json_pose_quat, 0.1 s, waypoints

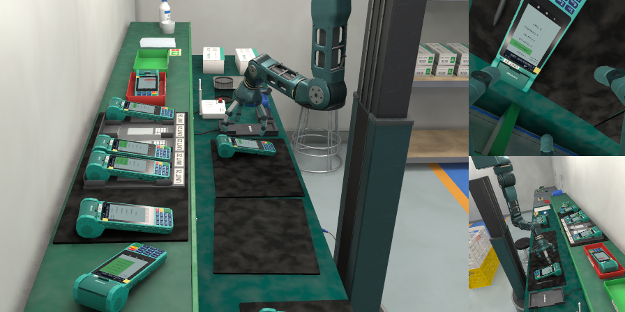R 265 -244 136, 18 3 -98, -11 99 1, 125, tips 0 -71 152, 62 36 152, -61 35 152. Base. Camera 459 1531 906, -9 -89 -44, -100 8 3
{"arm": {"position": [0.265, -0.244, 0.136], "rotation": [0.090, -0.052, 0.995, 0.011], "gripper": 0.125, "thumb": [0.000, -0.071, 0.152], "index": [0.062, 0.036, 0.152], "middle": [-0.061, 0.035, 0.152]}, "base": [0.000, 0.000, 0.000]}

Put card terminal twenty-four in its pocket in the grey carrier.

{"arm": {"position": [0.247, -0.280, 0.081], "rotation": [0.088, -0.039, 0.995, 0.005], "gripper": 0.124, "thumb": [0.000, -0.071, 0.153], "index": [0.062, 0.035, 0.152], "middle": [-0.061, 0.035, 0.153]}}
